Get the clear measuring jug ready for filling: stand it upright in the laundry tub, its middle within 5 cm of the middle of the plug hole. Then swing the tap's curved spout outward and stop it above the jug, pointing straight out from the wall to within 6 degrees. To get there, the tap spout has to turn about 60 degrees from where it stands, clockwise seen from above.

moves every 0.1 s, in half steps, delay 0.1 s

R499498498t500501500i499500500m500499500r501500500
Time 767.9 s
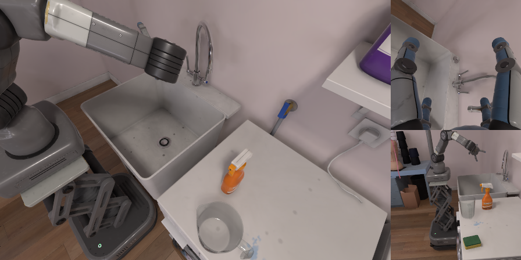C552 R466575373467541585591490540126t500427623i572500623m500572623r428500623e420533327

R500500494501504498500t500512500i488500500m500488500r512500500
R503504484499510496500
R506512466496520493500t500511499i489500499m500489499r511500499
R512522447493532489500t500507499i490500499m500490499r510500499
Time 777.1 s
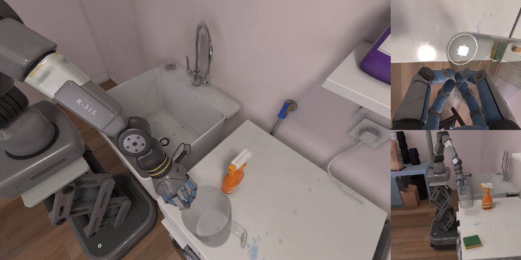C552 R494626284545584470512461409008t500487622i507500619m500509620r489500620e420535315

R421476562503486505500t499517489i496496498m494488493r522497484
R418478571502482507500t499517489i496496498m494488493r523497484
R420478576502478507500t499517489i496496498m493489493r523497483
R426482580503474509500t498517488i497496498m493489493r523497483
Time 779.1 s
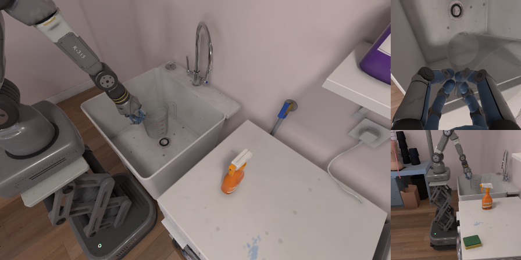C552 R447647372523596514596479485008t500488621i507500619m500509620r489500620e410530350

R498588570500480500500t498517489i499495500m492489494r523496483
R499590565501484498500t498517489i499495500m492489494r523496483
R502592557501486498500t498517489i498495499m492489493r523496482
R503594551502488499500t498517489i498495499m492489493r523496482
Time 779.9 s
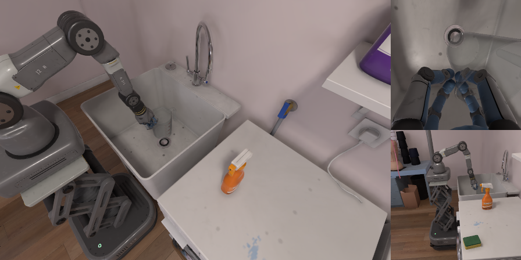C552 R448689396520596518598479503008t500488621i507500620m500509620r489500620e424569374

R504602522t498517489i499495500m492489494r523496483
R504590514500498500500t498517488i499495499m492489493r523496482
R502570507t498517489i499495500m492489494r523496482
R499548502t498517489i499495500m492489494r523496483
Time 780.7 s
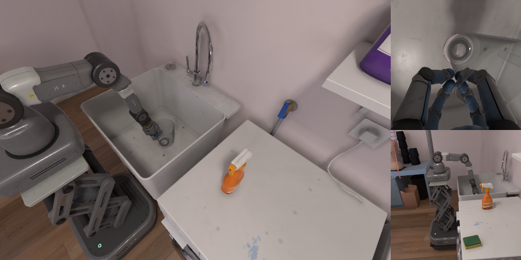C552 R449714400520596518598479506008t500488621i507500620m500509620r490500620e424594376

Rt498517489i499495500m492489494r523496483
Rt498517489i499495500m492489494r522496484
Rt498516490i499495500m492489494r522495484
Rt498516489i499495499m492489494r523496482
R501498498t498517489i499495499m492489494r523495482
Rt498517489i499495500m492489494r523495483
R500498500t498517489i499495500m492489494r523495483
R500498500t498516490i499495500m492489494r523495483
Rt498517489i499495499m492489494r523495482
Rt498517489i499495499m492490494r523495482
R501500498t498517489i499495500m492490494r523495483
R501502498t499513492i499497500m497492496r518498488
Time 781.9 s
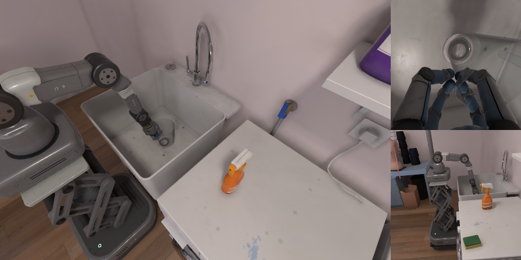C552 R449714401520596518598479506008t500488621i507500619m500509620r490500620e424594376

Rt500504498i500499500m498497499r507499497
Rt500499500i501500500m500501500r499500500
Rt500497500i504500500m500503500r497500500
R499500498t500496499i506500500m500505500r495500499
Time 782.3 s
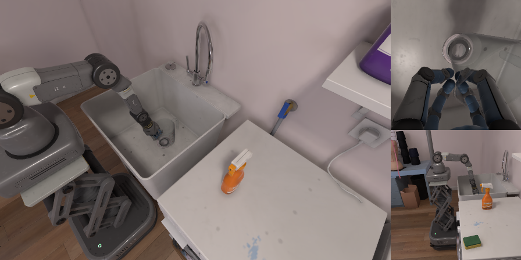C552 R450714401520596518598479505011t500486622i507500619m500510620r488500621e424595376

Rt500486500i520500502m500518502r484500501
Rt500486501i524500503m500522503r481500502
Rt500489501i521500503r487500503
Rt500496501i509500502m500508502
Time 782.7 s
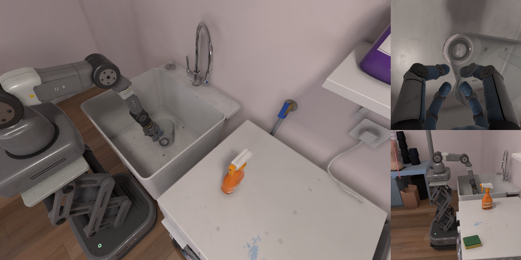C552 R449715401520596518598479506034t500475622i521500621m500522621r477500621e424595376

Ri501500501m500501501
hold
hold
hold
R501486498t500493500i506500500m500506500r494500500
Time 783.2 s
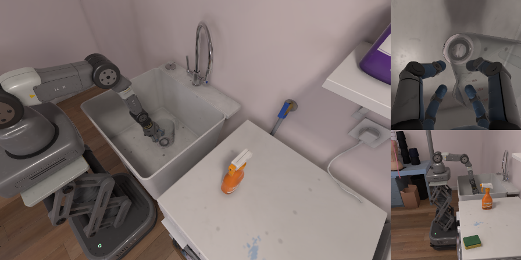C552 R449715401520596518598479505045t500471623i529500623m500529623r471500623e424595376

R501472498t500489500i511500500m500510500r490500500
R504452499m500510500r490500500
R511436499
R521418498500504500500i503500500
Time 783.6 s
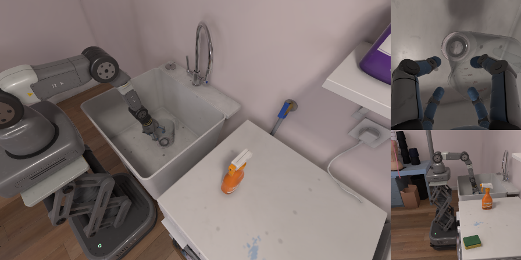C552 R451705401520596519598479506064t500461623i539500623m500538623r462500623e425585376

R530406499500506500500
R536402498500506500500
R540404498502508499500
R545406497503510497500
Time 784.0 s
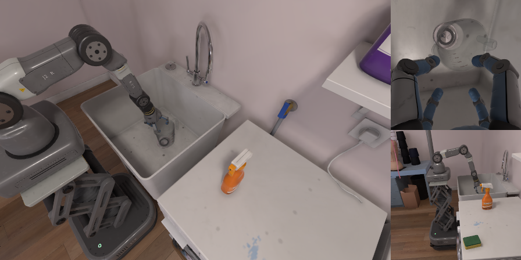C552 R457687401521596518598478501066t500460623i540500623m500540623r460500623e425572374

R547406497506510495500
R549406498507510492500
R551408499509510490500
R551408497509510490500
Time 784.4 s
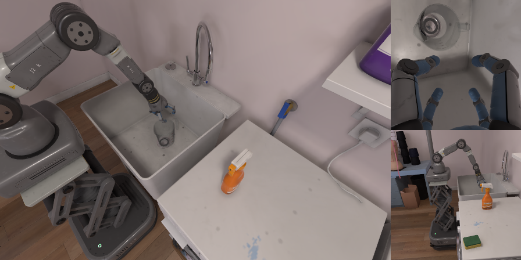C552 R469664401528593522596473491066t500460623i540500623m500540623r460500623e423554366

R551408497510510488500
R549408498510510486500
R549406498510510486500
R547406497510510486500
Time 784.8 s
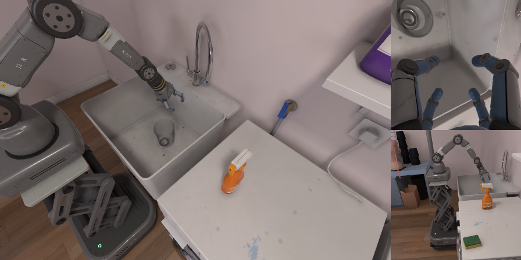C552 R480644401538589526592465482066t500460623i540500623m500540623r460500623e420543360

R547408497510510486500
R549406498510508488500
R549406498510508488500
R547406497510508488500
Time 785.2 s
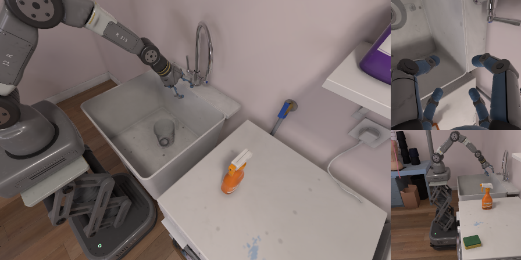C552 R489626401547583529588460474066t500460623i540500623m500540623r460500623e417538356

R544408499509508490500
R540414498507506492500
R534428498504506493500
R523448499504504495500
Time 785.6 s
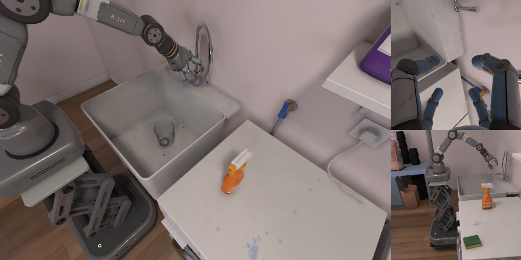C552 R500605401555578531583455466066t500460623i540500623m500540623r460500623e414534352

R513468498
R507484498
hold
hold
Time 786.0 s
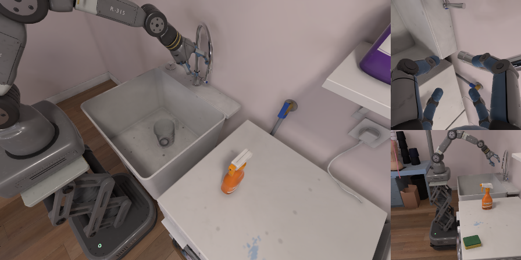C552 R502601401556577532582455466066t500460623i540500623m500540623r460500623e414534351

hold
hold
hold
R497498497
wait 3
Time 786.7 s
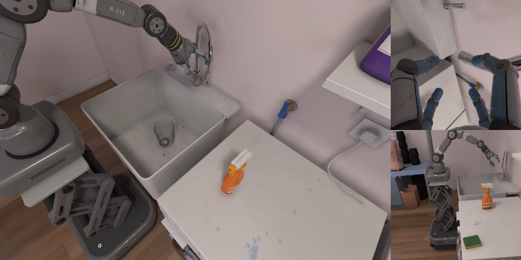C552 R502601401556577532582455466066t500460623i540500623m500540623r460500623e414534351

R508502502
R517506507501500498500
R531512516
R543518523503500497500
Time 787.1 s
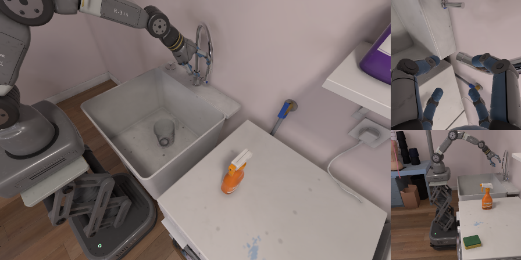C552 R506603403556576532582454465066t500460623i540500623m500540623r460500623e418537353

R546520527
R545518524501500496500t500506500i494500500m500494500r506500500
R534512519501500496500t500512500i488500500m500488500r512500500
R519506512t500512500m500488500r512500500
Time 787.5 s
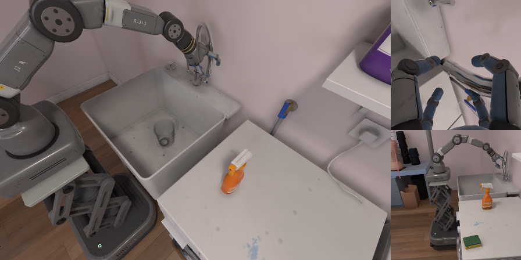C552 R515607409558575533581453465058t500465623i536500623m500536623r464500623e425548357

R507502504t500502499i497500499m500497499r504500499
Rt500506499i491500498m500491498r509500498
Rt500502500i498500500m500498500r502500500
Rt500507498i492500498m500492498r508500498
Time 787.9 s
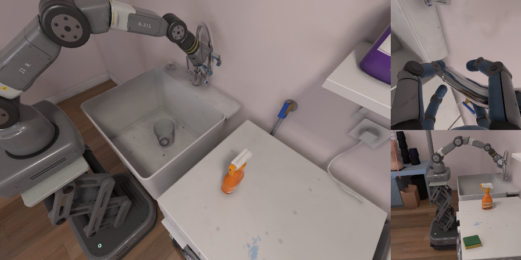C552 R516608410558575533581453465043t500471622i528500622m500528622r472500622e426549358

Rt500503501i498500501m500497501r503500501
Rt500503501i497500501m500497501r503500501
Rt500500501m500498501r502500501
Rt500497500i497500501m500497501r503500501
Rt500502499i498500499m500498499r502500499
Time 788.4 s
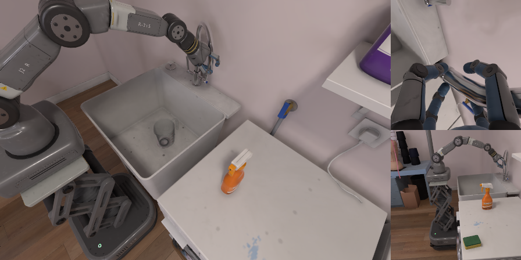C552 R516608410558574533581453465035t500474623i523500623m500522623r478500623e426549358

Rt500508498i492500497m500492497r508500497
Rt500513496i487500494m500487494r513500494
Rt500512496i486500494m500486494r514500494
R501496496t500512495r513500494
Rt500508497i494500498m500496499r508500497
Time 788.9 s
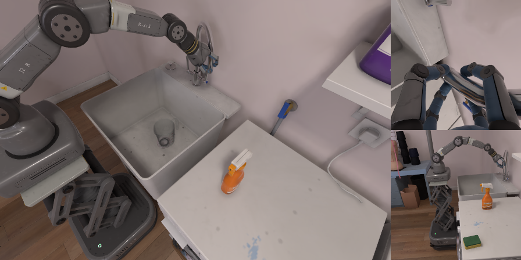C552 R516608410558575533581453465024t500478623i518500621m500515620r482500621e426549358

R494496494r509500497
R485496493t500510496i492500496m500494497r510500495
R467496490500498500500i490500495m500493496r511500495
R451496489499496502500t500509497i492500496m500494497r509500496
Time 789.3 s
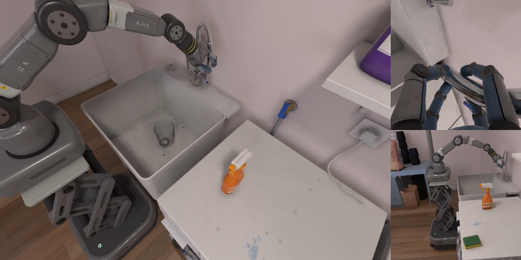C552 R514608409558575533581453465024t500478623i519500622m500516621r482500622e425548358

R435496493499494502500t500510496i490500495m500493496r510500495
R426496496499492502500i488500495m500491496r512500495
R422494503499490502500
R421494512497488503500t500507497i488500495r510500496
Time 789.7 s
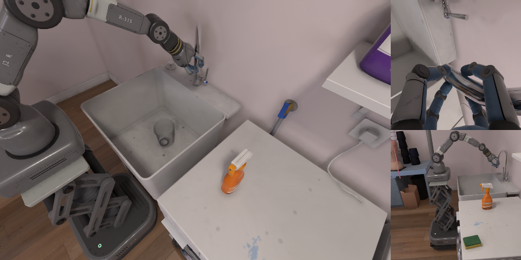C552 R498608408555576535584454470023t500481622i519500622m500517621r483500621e415536355

R423496520497488503500t500506497i490500495m500492496r508500496
R425496527499486502500t500504498i491500496m500493497r506500497
R429496535499484502500i493500496m500494497r505500498
R433496540499484502500t500503499i492500496m500493497
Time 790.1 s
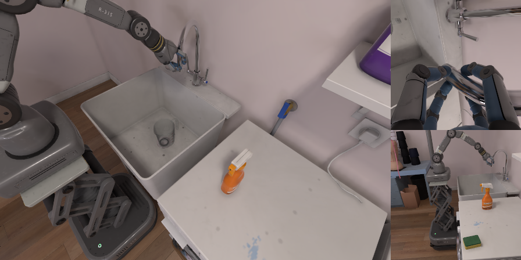C552 R481608414549578539587455479023t500481622i519500622m500517621r482500621e407530354

R444496539499486502500m500492496r507501497
R459498533498488501500t500505498i491501496m500491496r509501496
R472498525499490502500i492501496r510501496
R483498516i492501496m500492496r509501496
